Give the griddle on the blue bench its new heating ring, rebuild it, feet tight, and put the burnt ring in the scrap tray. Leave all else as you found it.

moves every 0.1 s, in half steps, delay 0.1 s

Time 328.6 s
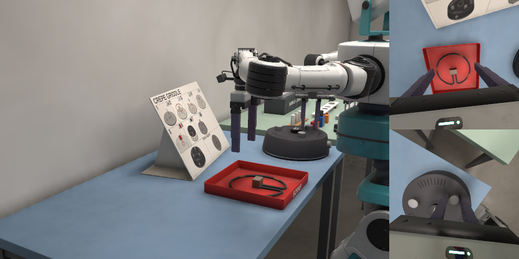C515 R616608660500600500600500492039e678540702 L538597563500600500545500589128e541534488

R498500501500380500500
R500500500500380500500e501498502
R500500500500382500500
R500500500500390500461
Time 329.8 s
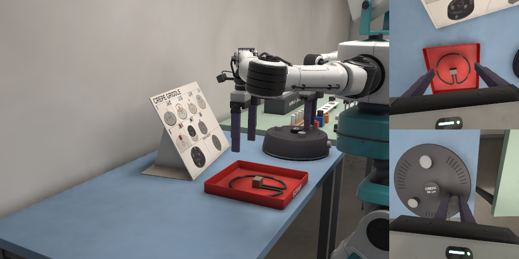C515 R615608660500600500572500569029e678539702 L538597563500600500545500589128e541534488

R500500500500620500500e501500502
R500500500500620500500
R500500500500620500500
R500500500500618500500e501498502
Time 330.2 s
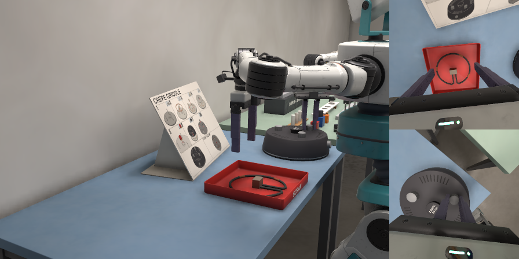C515 R615608660500600500599500486029e678539702 L538597563500600500545500589128e541534488

R500500500500618500500
R500500500500620500500
R500500500500620500500
R500500500500620500500e498496501
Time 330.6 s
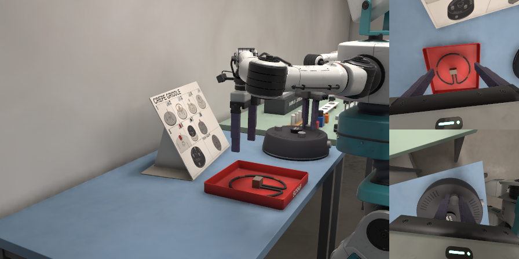C515 R615608660500600500551500414029e678540702 L538597563500600500545500589128e541534488

R500500500500620500500
R500500500500620500500
R500500500500620500500
R500500500500620500500e498496501
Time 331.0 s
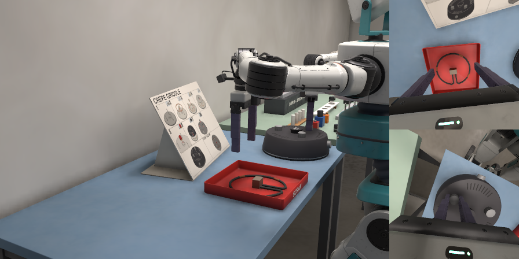C515 R615608660500600500464500407029e678540702 L538597563500600500545500589128e541534488

R500500500500618500500
R499500498500618500500
R499500498500620500500
R499500498500622500500e498498501
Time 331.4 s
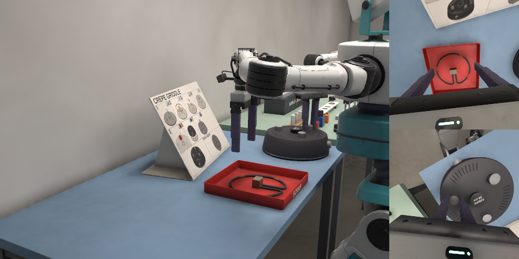C515 R615609660500600500405500468029e678540702 L538597563500600500545500589128e541534488

R500500500500624500500
R500500500500616500500
R500500500500574500500
hold
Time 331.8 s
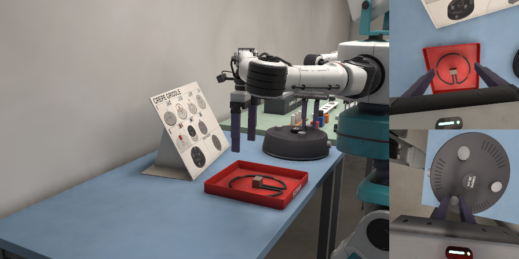C515 R615609660500600500412500548029e678540702 L538597563500600500545500589128e541534488

R500500500500508500500
hold
R501500502500506500516
hold
R501500502500504500500
hold
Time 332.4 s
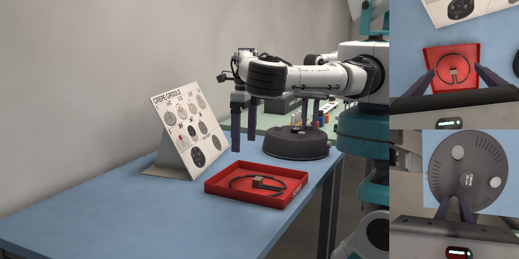C515 R615609660500600500415500552029e678540702 L538597563500600500545500589128e541534488

hold
hold
hold
hold
R501468497500498500540
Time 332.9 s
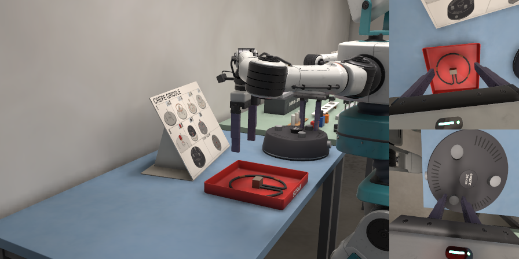C515 R615608661500600500415500553045e678540702 L538597563500600500545500589128e541534488

R503436501500494500540
R510420518500486500540
R524424538500480500540
R540446560500476500540
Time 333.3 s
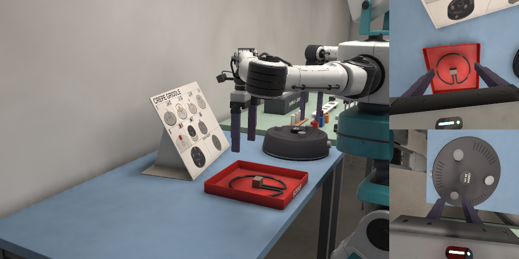C515 R616597662500600500413500549061e680536702 L538597563501600500545500589128e541534488

R549472576499476498540
R554488583499476498533
R554496585500474500500
R557500586500474500500
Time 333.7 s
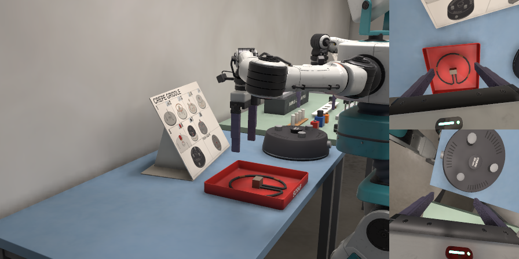C515 R626589677500600500405500532128e697535700 L538597563501600500545500589128e541534488

R556500584502476499500
R549500576502478499500
R541502564502482499500
R524502538502490499500
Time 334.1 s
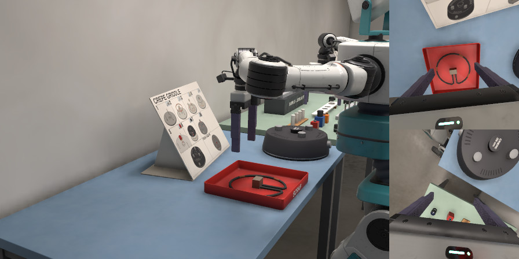C515 R638589695499600499401499515128e712537695 L538597563501600500545500589128e541534488

R508500512502496499500
hold
hold
hold
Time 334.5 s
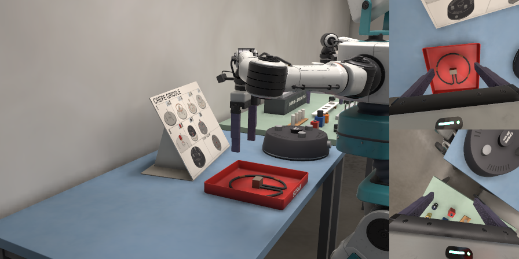C515 R641589700500600500400500510128e715537694 L538597563501600500545500589128e541534488

hold
hold
hold
hold
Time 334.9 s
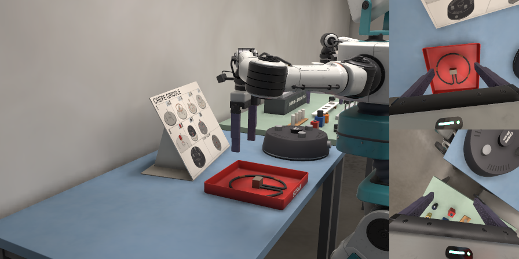C515 R641589700500600500400500510128e715537694 L538597563500600500545500589128e541534488

hold
hold
hold
hold
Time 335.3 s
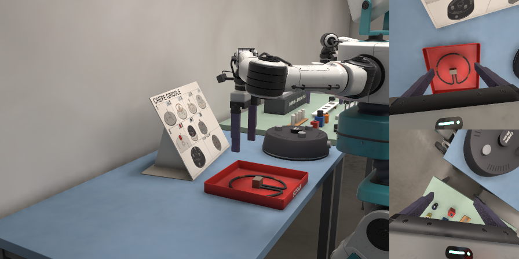C515 R641589700500600500400500510128e715537694 L538597563500600500545500589128e541534488

done
